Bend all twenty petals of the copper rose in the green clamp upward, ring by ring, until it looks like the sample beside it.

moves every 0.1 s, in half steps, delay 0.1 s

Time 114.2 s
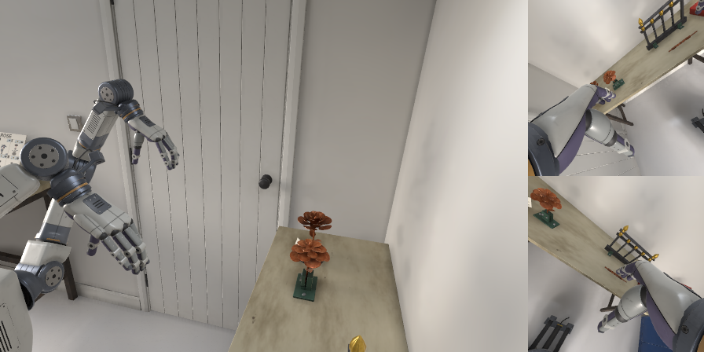C522 R429602384500600500597500476096t515488623i521606624m504606625r487607622l472604602e356595336 L419586475500600500403500524096t515512623i521394624m504394625r487393622l472396602e349602499

hold
R500498500 L500498500
R500492500e500492500 L500492500e500492500
R500484500e500482500 L500484500e500484500
R500474500e500474498 L500474500e500474502
R500468500e500466498 L500468500e500468502
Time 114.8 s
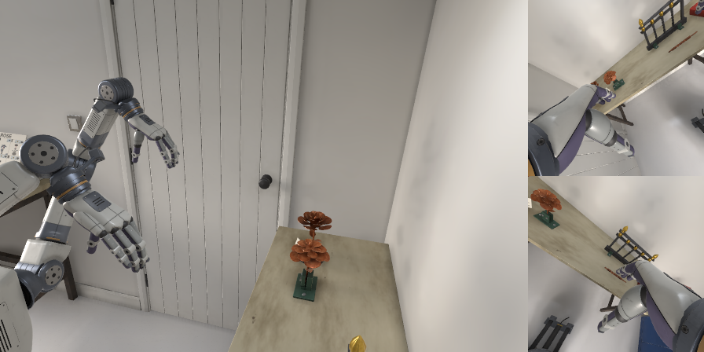C522 R429600384500600500597500476096t515488623i521606624m504606625r487607622l472604602e356593337 L419585475500600500403500524096t515512623i521394624m504394625r487393622l472396602e349600499

R500460500e500460500 L500460500e500460500
R500454500e501458504 L500454500e499456496
R500446500e501458508 L500446500e503450492
R500450500e501456506 L500448500e501452494
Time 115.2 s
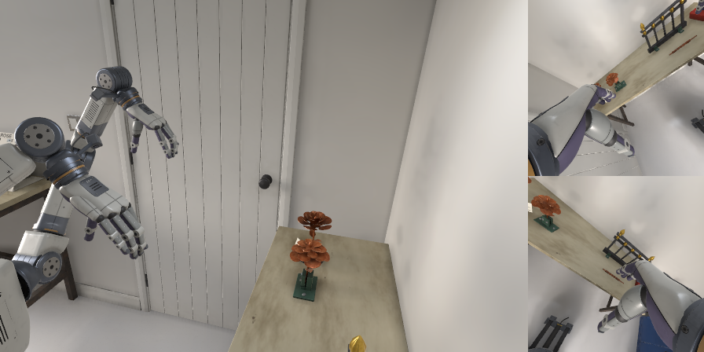C522 R429592384500600500597500476096t515488623i521606624m504606625r487607622l472604602e356585337 L419576475500600500403500524096t515512623i521394624m504394625r487393622l472396602e349592498

R500454500e500456502 L500454498e500454498
R500458500e500456500 L500458500e500458502
R500458500e500458500 L500458500e500458502
R500458500e500458500 L500458502e500458500
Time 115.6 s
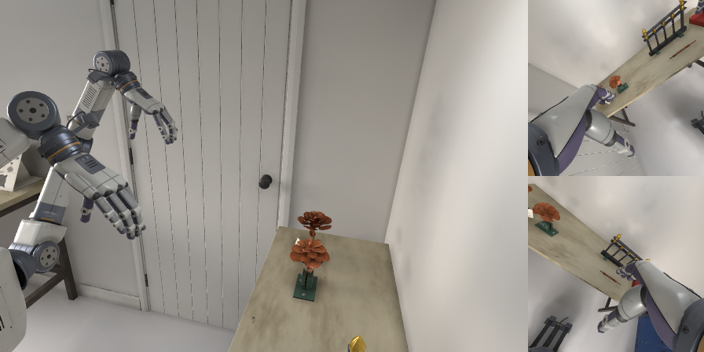C522 R429581384500600500597500476096t515488623i521606624m504606625r487607622l472604602e356576338 L419566475500600500403500524096t515512623i521394624m504394625r487393622l472396602e349582497

R500456500e500458502 L500458500e500456498
R500458500e500458500 L500458500e500458500
R500460500e500458498 L500460500e500460502
R500458500e500458500 L500458500e500458500
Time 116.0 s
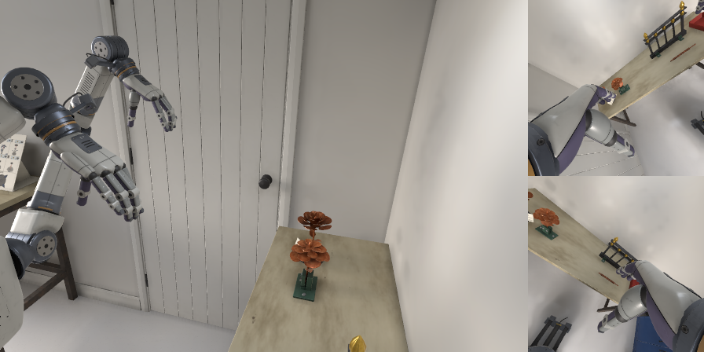C522 R429572384500600500597500476096t515488623i521606624m504606625r487607622l472604602e356567338 L419557475500600500403500524096t515512623i521394624m504394625r487393622l472396602e349573497

R500458500e500458500 L500458500e500458500
R500460500e500458498 L500460500e498458502
R500458500e500458500 L500458500e500458500
R500458500e500458500 L500458500e500458500
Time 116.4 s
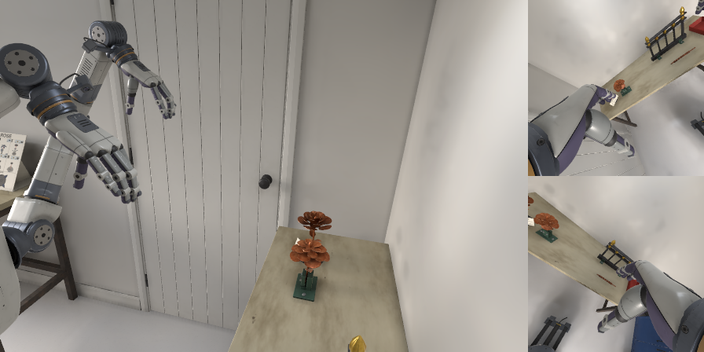C522 R429564384500600500597500476096t515488623i521606624m504606625r487607622l472604602e356558338 L419548475500600500403500524096t515512623i521394624m504394625r487393622l472396602e349564497

R500460500e500458500 L500460500e500458502
R500458500e500458500 L500458500e500458500
R500458500e500458500 L500458500e500458500
R500460500e500458498 L500460500e500460502
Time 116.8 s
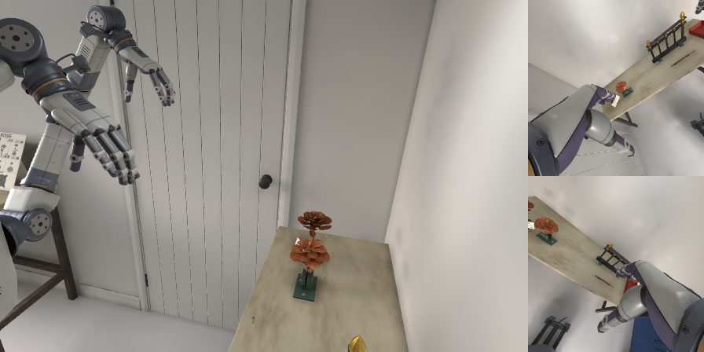C522 R429555384500600500597500476096t515488623i521606624m504606625r487607622l472604602e356549338 L419539475500600500403500523096t515512623i521394624m504394625r487393622l472396602e349556497

R500460500e500458498 L500460500e500460502
R500458500e500458500 L500458500e500458500
R500458500e500458500 L500458500e500458500
R500456500e500458502 L500456500e500456498
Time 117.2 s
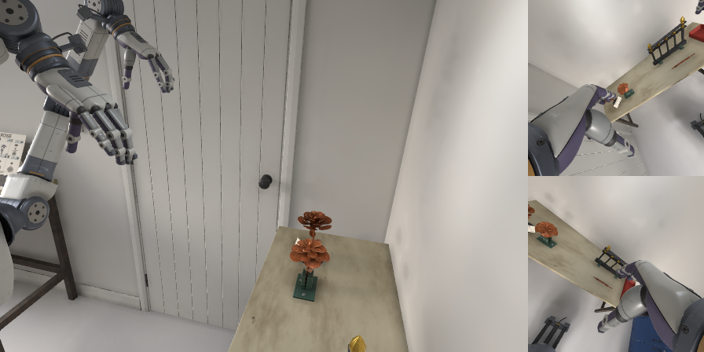C522 R429546384500600500597500476096t515488623i521606624m504606625r487607622l472604602e356540338 L419530475500600500403500524096t515512623i521394624m504394625r487393622l472396602e349547497

R500458500e500458500 L500458500e500458500
R500460500e500458500 L500460500e500460502
R500460500e500458500 L500460500e500458500
R500458500e500458500 L500458500e500458500
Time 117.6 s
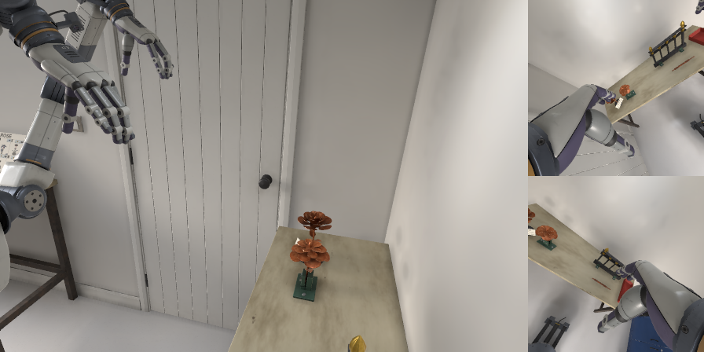C522 R429537384500600500597500476096t515488623i521606624m504606625r487607622l472604602e356532338 L419521475500600500403500524096t515512623i521394624m504394625r487393622l472396602e349538497

R500460500e500458498 L500460500e500460502
R500462500e501458496 L500462500e499460504
R500466500e501456492 L500466500e497462508
R500474500e501464490 L500474500e497470508
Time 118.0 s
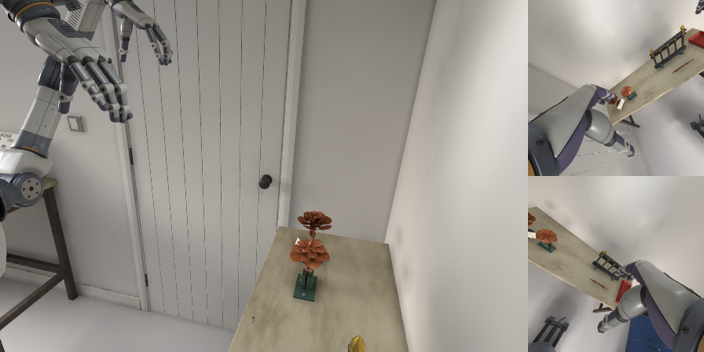C522 R429528384500600500597500476096t515488623i521606624m504606625r487607622l472604602e356523338 L419513475500600500403500523096t515512623i521394624m504394625r487393622l472396602e349529498

R500482500e499476494 L500482500e499480504
Re500490500 L500490500e498490500
R502496500
hold
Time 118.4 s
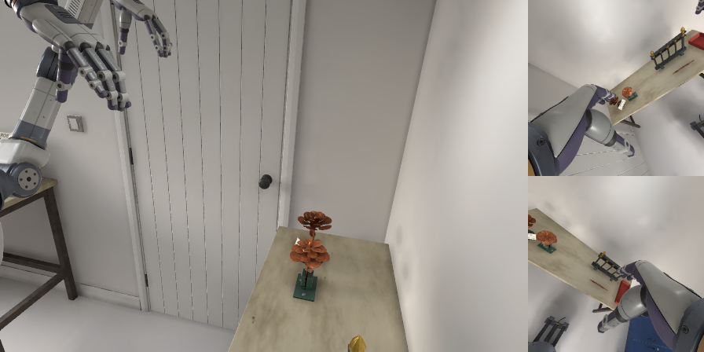C522 R429525384500600500597500476096t515488623i521606624m504606625r487607622l472604602e356517336 L419509475500600500403500523096t515512623i521394624m504394625r487393622l472396602e349525499

R500498500
hold
hold
L500500500 B504500497
B513500491
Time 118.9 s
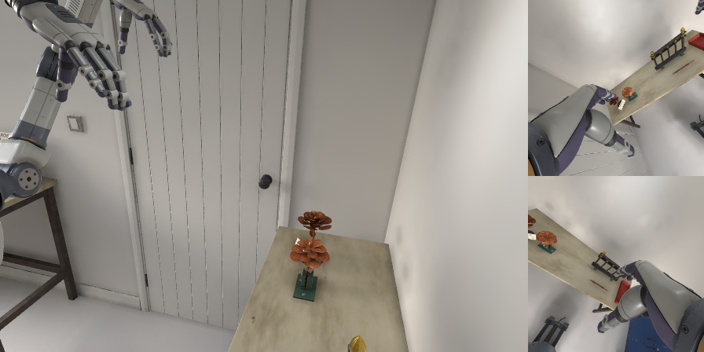C522 R429524384500600500597500476096t515488623i521606624m504606625r487607622l472604602e356517336 L419509475500600500403500524096t515512623i521394624m504394625r487393622l472396602e349524499

B526500482
B539500473
B550501465
B557503460
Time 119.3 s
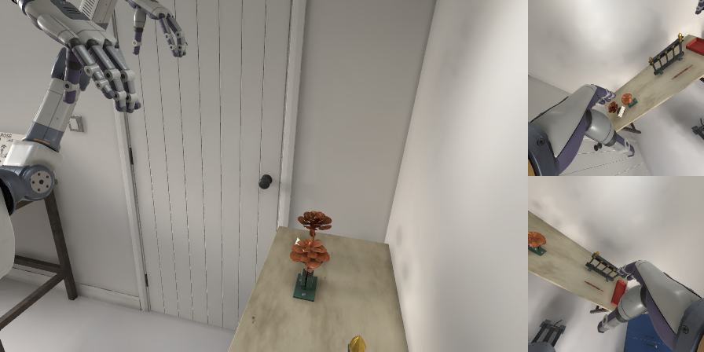C522 R439524374501600500596499470096t515488623i521606624m504606625r487607622l472604602e363517332 L434508465501600500404501530096t515512623i521394624m504394625r487393622l472396602e364525494

B562504457
B563506456
B559509457
B554510460
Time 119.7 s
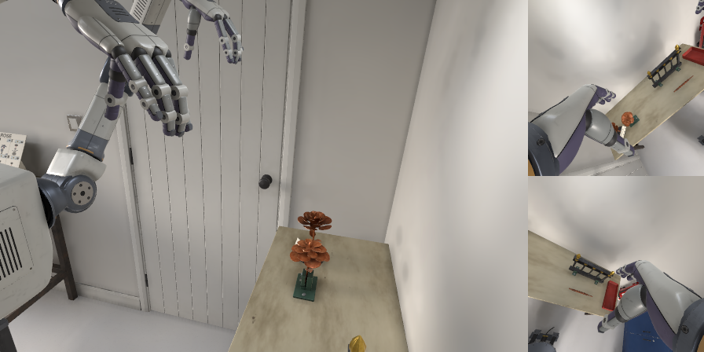C522 R464524351500600500591500458096t515488623i521606624m504606625r487607622l472604602e380517320 L471509442500600500409500542096t515512623i521394624m504394625r487393622l472396602e402524481

B547509466
B531507473
B511503481
B499500490
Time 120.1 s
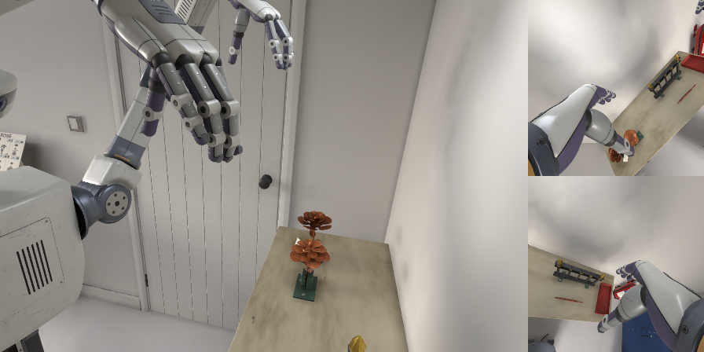C522 R479525335499600501586501450096t515488623i521606624m504606625r487607622l472604602e393517311 L496510425499600501414499550096t515512623i521394624m504394625r487393622l472396602e432524469

hold
hold
hold
hold
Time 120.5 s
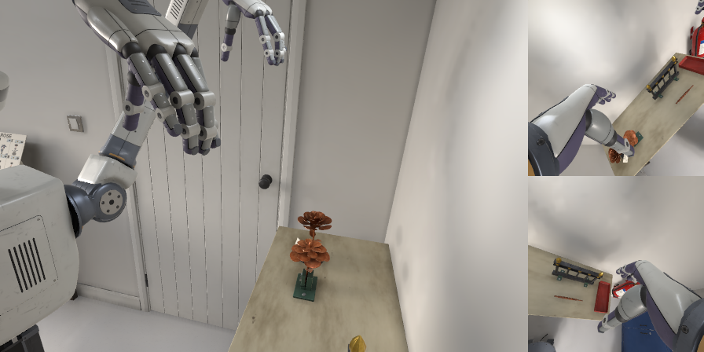C522 R473523336501600500586499449096t515488623i521606624m504606625r487607622l472604602e391517311 L490508426501600500414501551096t515512623i521394624m504394625r487393622l472396602e433524468

hold
hold
hold
hold
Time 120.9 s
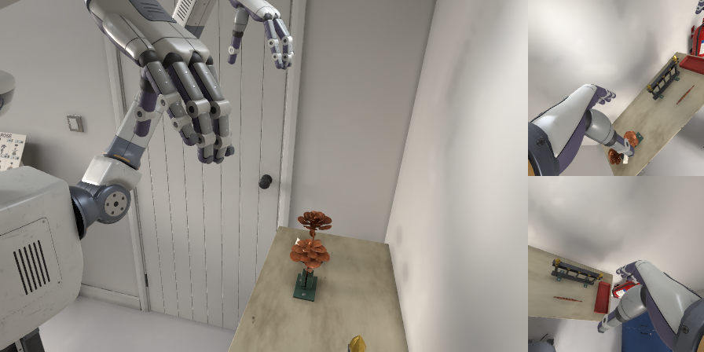C522 R476524335500600500586500449096t515488623i521606624m504606625r487607622l472604602e392517311 L493509424500600500414500551096t515512623i521394624m504394625r487393622l472396602e433524468

hold
hold
Lt501500500i500499500
Lt520488503i501493497m500496500r500499500
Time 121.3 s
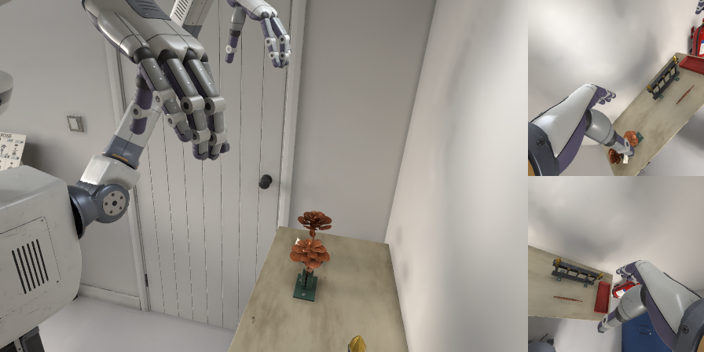C522 R476524335500600500586500449096t515488623i521606624m504606625r487607622l472604602e392517311 L493509425500600500414500551096t515512623i521394624m504394625r487393622l472396602e433524468

Lt550458495i502483492m500486497r499491497l499498499
Lt558429477i504469479m500466488r498484494l495492495
Lt534412458i505470478m500466485r496471483l491486489
Lt494422455m500472482l490485486
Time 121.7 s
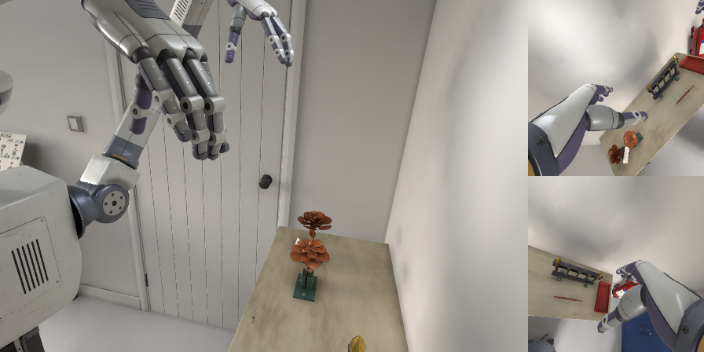C522 R475524335500600500586500449096t515488623i521606624m504606625r487607622l472604602e392517311 L492509425500600500414500551075t573461612i524373613m504369619r486380617l469391599e433524468

Lt479451470i502491491m500485487r498485489l493491490
Lt483480488i500498498l497494493
Lt496500502i496511510m500507506r499501501l499498497
Lt496515511i491541524m500547523r500524513l500508506
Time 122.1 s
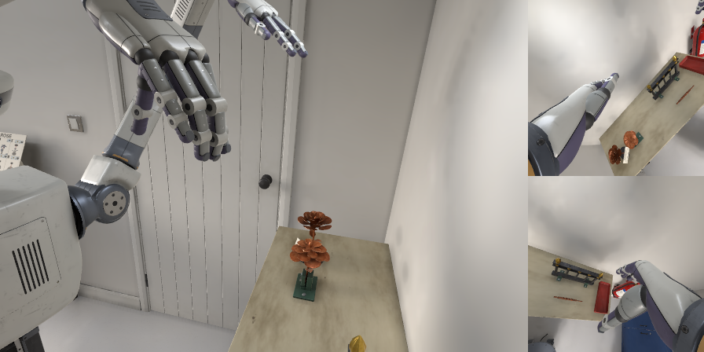C522 R476524335500600500586500449096t515488623i521606624m504606625r487607622l472604602e392517311 L493509425500600500414500551029t560398575i526361602m504348603r483360603l461380589e433524468

Lt488529513i491571524m501592506r504574510l506546517
Lt476540507i495572513m502593466r507593474l514575494
Lt469542495i500551500m502558449r506568449l514567465
Lt477530494i501525496r503526454l518532457
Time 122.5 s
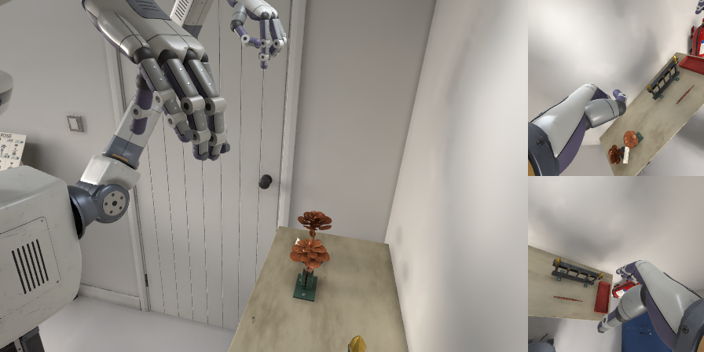C522 R475524335500600500586500449096t515488623i521606624m504606625r487607622l472604602e392517311 L493509425500600500414500551000t541431588i516435628m505450598r488450600l464448598e433524468

Lt486517495i501511497l506505473
Lr500500494l501501492
Li500502499m500500499l500499496
L503502506t498501499i500501500
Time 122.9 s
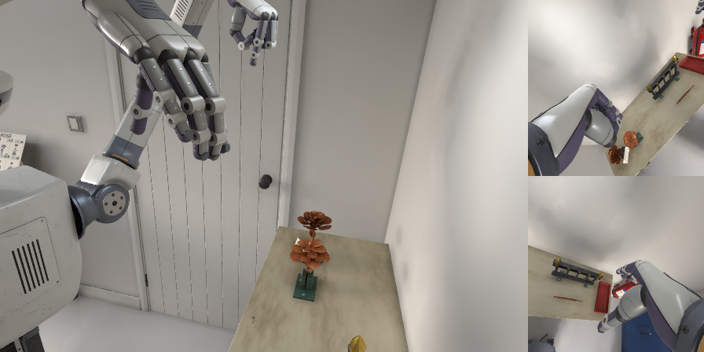C522 R475524335500600500586500449096t515488623i521606624m504606625r487607622l472604602e392517311 L493509425500600500414500551000t523455582i518452625m506457575r490460566l478462561e433524468

L509506521500498500500
L515512540498494500500t499501499i500501500
L522522562496492501500e496520529
L529532581496492501500e493528535
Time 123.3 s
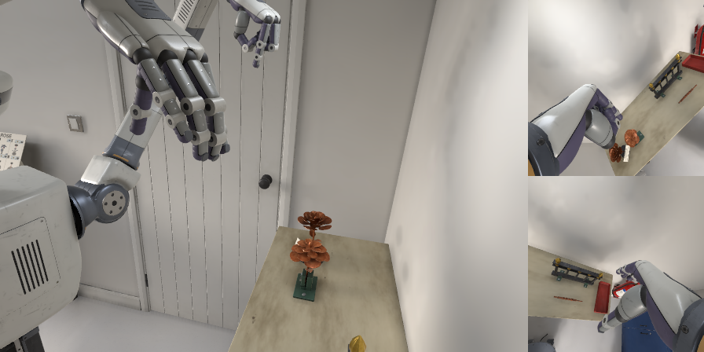C522 R475524335500600500586500449096t515488623i521606624m504606625r487607622l472604602e392517311 L495510430500600499413500549000t521456581i517452625m506456574r490460566l478461560e433526470

L535544596496490501500e496536543
L539558610496488503500e498546547
L542576620497488504500i500499500e501556550
L545594625497490506500e503564552
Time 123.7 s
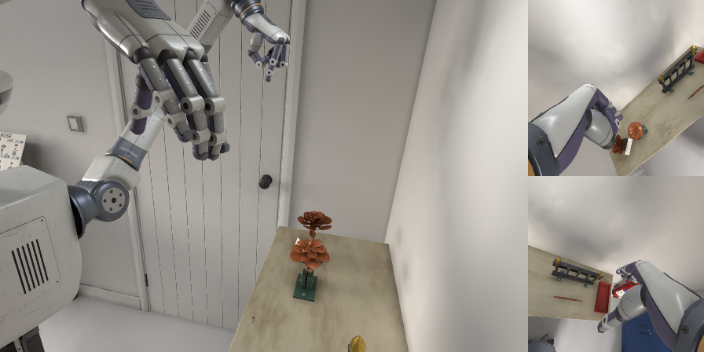C522 R475524335500600500586500449096t515488623i521606624m504606625r487607622l472604602e392517311 L502521451499600496409501542000t521456580i517453624m506456574r490460566l478461560e432534479

L545612625497492508500i500499500e507572552
L542628620500494512500e510578547
L540646608500498514500i499498501e513582541
L540662591502502516500i499498501e521588536
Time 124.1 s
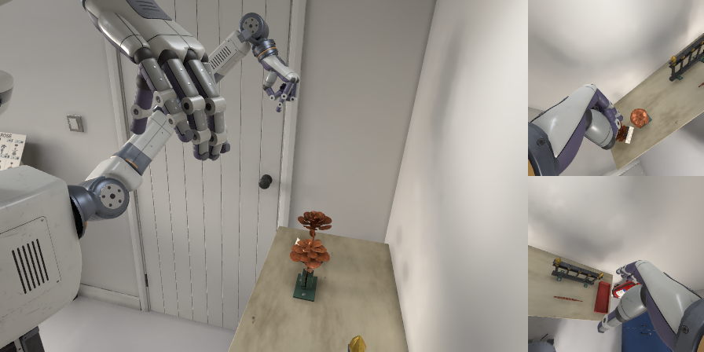C522 R475524335500600500586500449096t515488623i521606624m504606625r487607622l472604602e392517311 L511546477492599493407495537000t521456580i518454624m506456574r490460566l478461560e434549489

L539670569504508518500e530592526
L541676547505514522500e538592515
L543676523507518521500e543588504
L544668496509524519500e548582494
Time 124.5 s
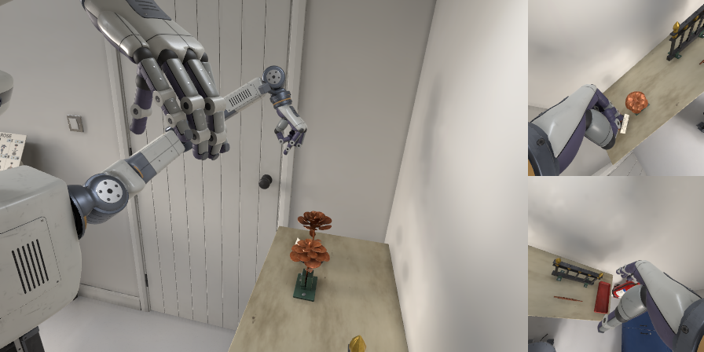C522 R475524335500600500586500449096t515488623i521606624m504606625r487607622l472604602e392517311 L519582491477597496412481544000t521456580i517453624m506456574r490460566l478461560e440568495

L543660472511530519500e556578484
L542646454512534517500e559568476
L542626438516538514500e560560466
Re500502498 L541608430518540512500e559550460
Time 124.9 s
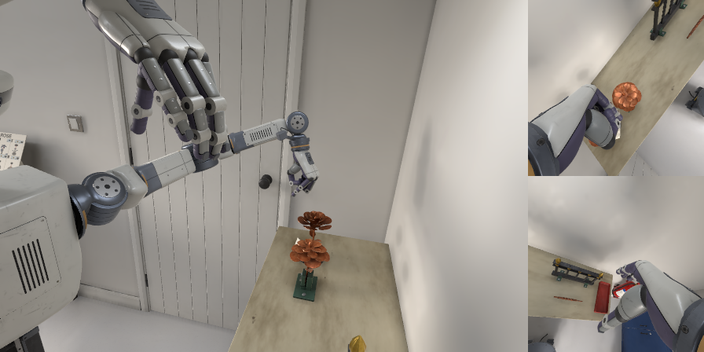C522 R476524335500600500586500449096t515488623i521606624m504606625r487607622l472604602e392517311 L528615485465593510427467560000t521456580i517453624m506456574r490460566l478461560e451585492

L540590424517542508500e561538456
L540568422517542506500e556526452
L536556425519540506500e552516451
L533538431518536502500e546510454
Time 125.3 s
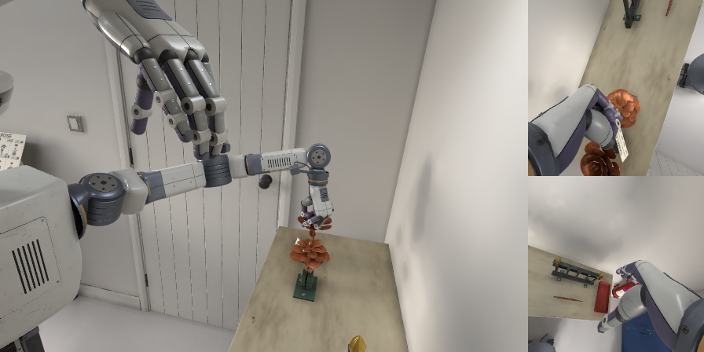C522 R476524335500600500586500449096t515488623i521606624m504606625r487607622l472604602e392517311 L537633470466588532450454574000t521456580i517453624m506456574r490460566l478461560e463594482

L530526438518532500500e541508456
L527518444516530500500e533502459
L522508455514526498500e530498466
L517504463512520498500e523494473
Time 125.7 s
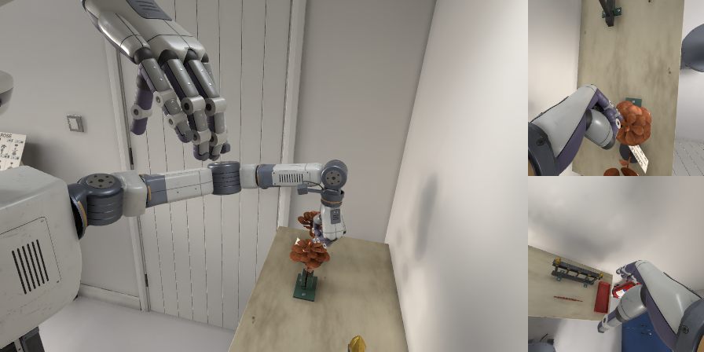C522 R476524335500600500586500449096t515488623i521606624m504606625r487607622l472604602e392517311 L543637458475583550468444577000t521456580i517453624m506456574r490460566l478461560e472595473

L513502474510514499500e515494480
L510500483506510499500
hold
hold
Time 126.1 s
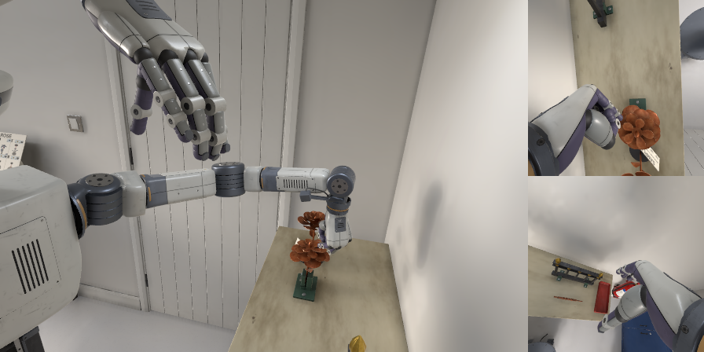C522 R475524335500600500586500449096t515488623i521606624m504606625r487607622l472604602e392517311 L546638453481580557476440576000t521456580i517453624m506456574r490460566l478461560e476594468

hold
L500500500
hold
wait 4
L473526508500498500500
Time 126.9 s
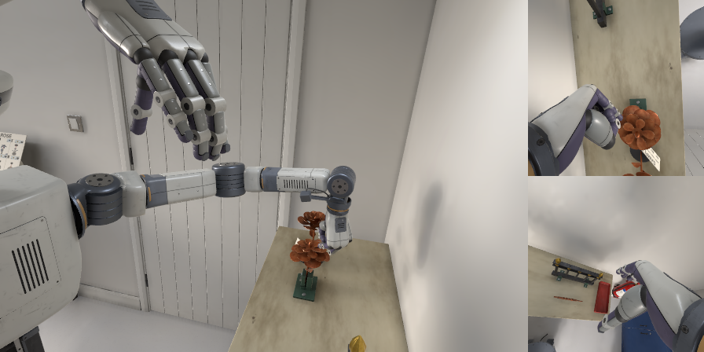C522 R476524335500600500586500449096t515488623i521606624m504606625r487607622l472604602e392517311 L546638453481580557476440576000t521456580i517453624m506456574r490460566l478461560e476594468

L449552515502496500500
L447562527500494500500
L460558532498492500500
L481538527498492500500
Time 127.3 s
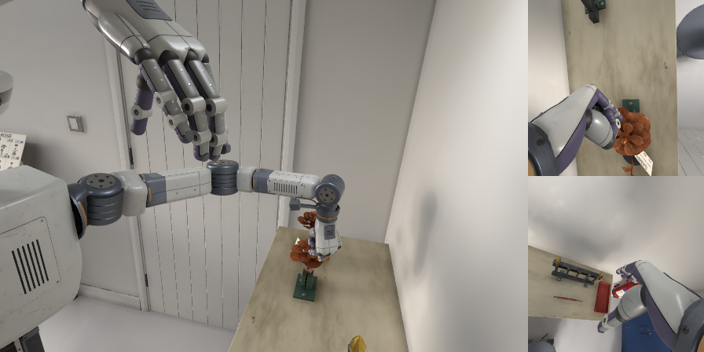C522 R475524335500600500586500449096t515488623i521606624m504606625r487607622l472604602e392517311 L539646456480579558474439575000t521456580i517453624m506456574r490460566l478461560e470596476

L502514518500492500500
L510488513500490500500
L508472515500488500500
L508468517500486500500
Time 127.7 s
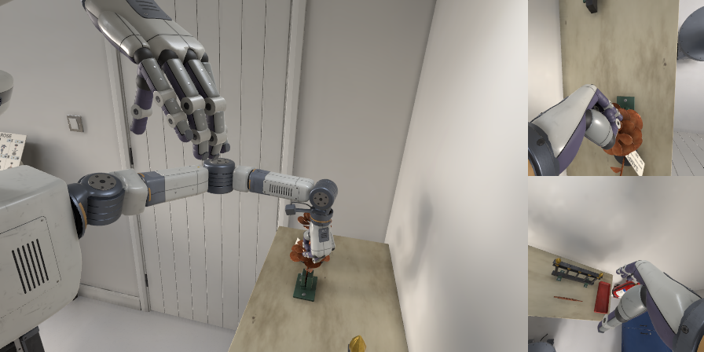C522 R476524335500600500586500449096t515488623i521606624m504606625r487607622l472604602e392517311 L537650460476580556469439573000t521456580i517452625m506456574r490460566l478461560e468596478

L511474519500482500500
L510484517500480500500
L508492513500478500500
L505498509502474500500i500503499
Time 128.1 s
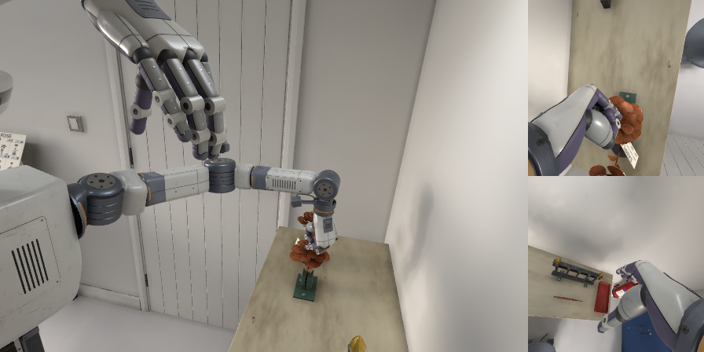C522 R475524335500600500586500449096t515488623i521606624m504606625r487607622l472604602e392517311 L538645463469580552460440569000t521456580i517450625m506456574r490460566l478461560e469595477

L502500502502468500500
L501506476502464502500
L506514453503464504500i501503499
L531522458500464498500i500501500
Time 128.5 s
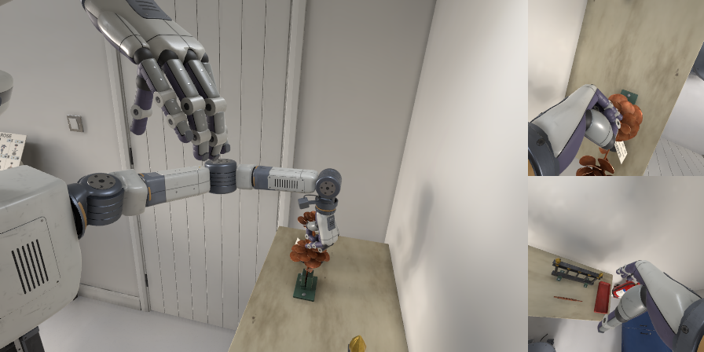C522 R475524335500600500586500449096t515488623i521606624m504606625r487607622l472604602e392517311 L539645462458579544446439558000t521456580i517453624m506456574r490460566l478461560e470596476

L556526482495464493500i500499500
L558522510495464491500
L542514531497464492500i500498501
L520508532500462498500e512494484
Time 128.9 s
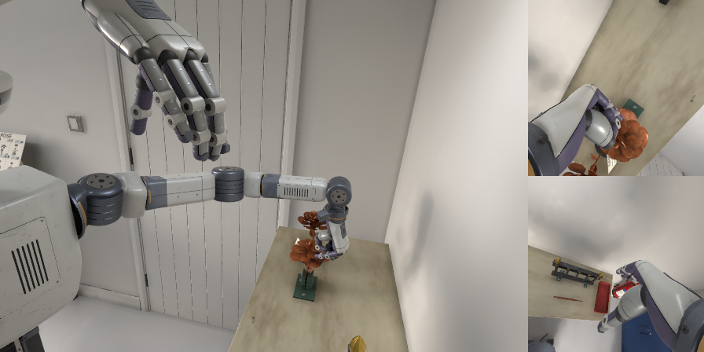C522 R476524335500600500586500449096t515488623i521606624m504606625r487607622l472604602e392517311 L547650457450581531431442543000t521456580i518454624m506456574r490460566l478461560e476598468

L499502522501464504500i500501500
L490486515503464504500i500501500
L490474515503462504500
L490470515501462504500i500501500
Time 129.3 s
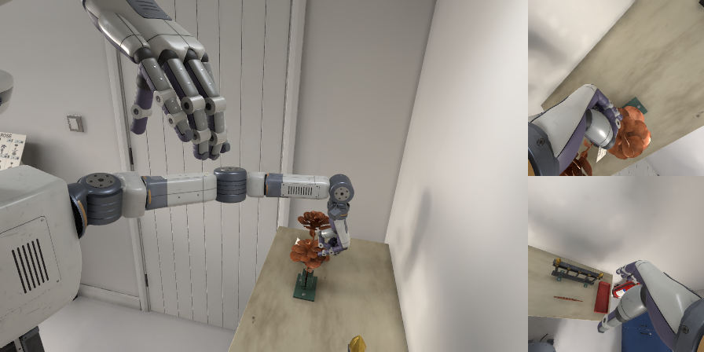C522 R475524335500600500586500449096t515488623i521606624m504606625r487607622l472604602e392517311 L549650462443581516422441522000t521456580i517451625m506456574r490460566l478461560e477597466

L488476518500462502500
L488484518500462500500
L490490513500462500500i500504499
L491496509500464500500
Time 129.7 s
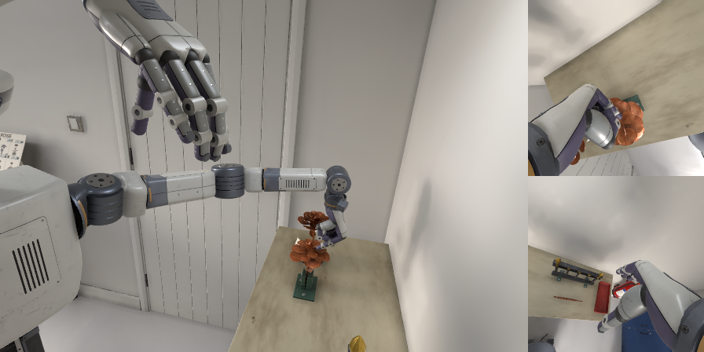C522 R476524335500600500586500449096t515488623i521606624m504606625r487607622l472604602e392517311 L547645464440580499420440500000t521456580i517449625m506456574r490460566l478461560e475596470

L499500504502464500500i501505498
L524506495501464496500i501505498
L545512492503464490500
L546520514506466485500
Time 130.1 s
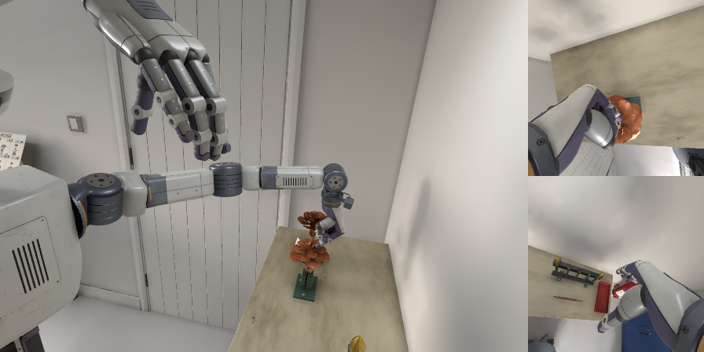C522 R476524335500600500586500449096t515488623i521606624m504606625r487607622l472604602e392517311 L548645465443581484422441478000t521456580i518455624m506456574r490460566l478461560e474596471

L532524544506466487500i499496501
L508520557503464492500
L487516554501462496500
L478510531500462500500i500498501
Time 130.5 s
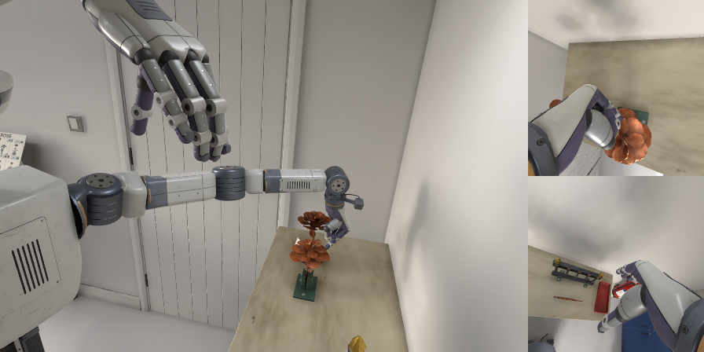C522 R476524335500600500586500449096t515488623i521606624m504606625r487607622l472604602e392517311 L555650470456586473426448456000t521457580i518455624m506456574r490460566l478461560e475597469

L479502507500462502500
L481486492500462500500
L483474492500462500500i499499500
L481470494500462500500
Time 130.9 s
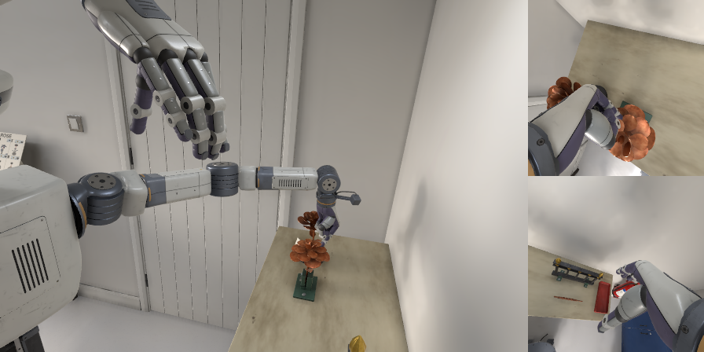C522 R476524335500600500586500449096t515488623i521606624m504606625r487607622l472604602e392517311 L551650474465586462441449437000t521456580i517450625m506456574r490460566l478461560e470597476

L479474495500462502500
L479484493498464502500i500501500
L485490492498464500500
L491496495498464500500i500501500
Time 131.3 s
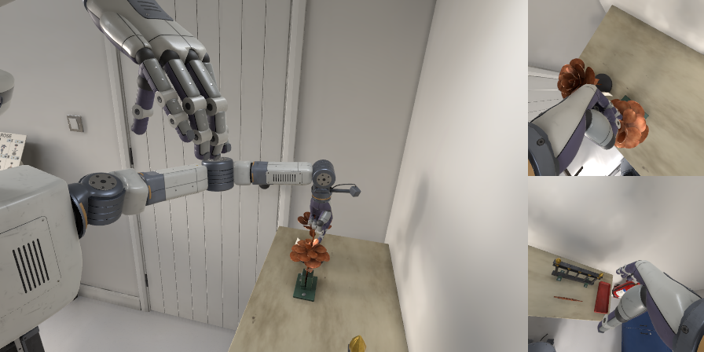C522 R476524335500600500586500449096t515488623i521606624m504606625r487607622l472604602e392517311 L548645472476586454461448424000t521456580i517451625m506456574r490460566l478461560e466595480

L498500500500464500500i500503499e497490506
L511506521504464499500
L520510544510464499500i501504499
L499520551508464499500i500501500
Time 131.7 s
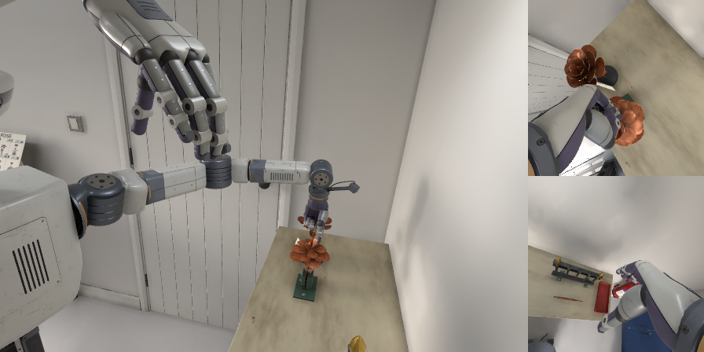C522 R476524335500600500586500449096t515488623i521606624m504606625r487607622l472604602e392517311 L548645473490586450482449416000t521456580i517452625m506456574r490460566l478461560e465593481

L468524545504464499500i500499500
L447522529496462501500
L446514507490462499500
L462510491490464499500i500499501
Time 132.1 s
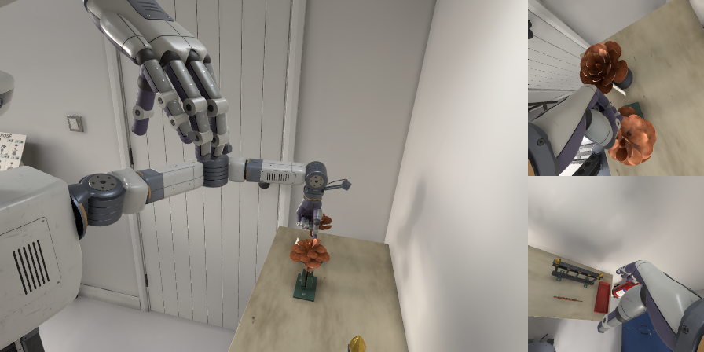C522 R476524335500600500586500449096t515488623i521606624m504606625r487607622l472604602e392517311 L544650482503587451506451413000t521456580i518455623m506456574r490460566l478461560e460593485

L484506484492464499500
L499490480494462499500i499500500
L503474479494462499500
L501468478496466499500i500502499
